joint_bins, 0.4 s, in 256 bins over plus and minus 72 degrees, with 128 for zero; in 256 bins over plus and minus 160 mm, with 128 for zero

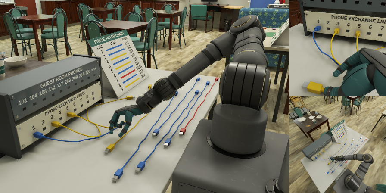R joints 92 67 62 133 32 -1 -65, 431 -10 864, 9 66 -74, 99 -14 0, 13, tips 13 21 104, 13 58 106, 5 36 62. Torso joints 569. Base. Camera 39 632 1312, 38 -84 -39, -91 -41 0

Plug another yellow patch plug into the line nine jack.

124 143 125 128 121 114 126 42 128 128 128 128 128 128 128 128 128 128 128 128 128
